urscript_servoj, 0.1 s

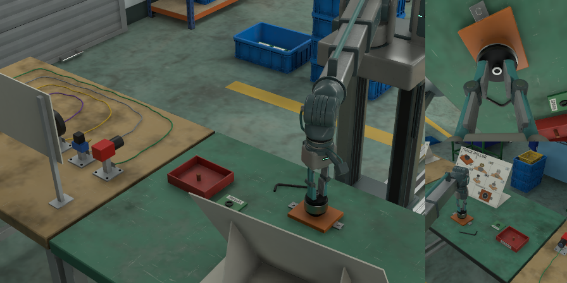R joints -21 93 177 178 0 -93 133, 809 296 81, 0 0 -100, 93 -36 0, 19. Torso joints 627. Base. Camera 1977 998 1077, -63 -56 -53, -64 76 -4
servoj([-0.3714, 1.6214, 0.177, 0.178, 0.0005, -1.6195, 2.3147])
rq_move(203)
set_torso([0.627])
set_base([0.000, 0.000, 0.0000])

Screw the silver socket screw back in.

servoj([-0.3713, 1.6213, 0.177, 0.178, 0.0014, -1.6201, 1.6863])
set_base([0.000, 0.000, -0.0001])
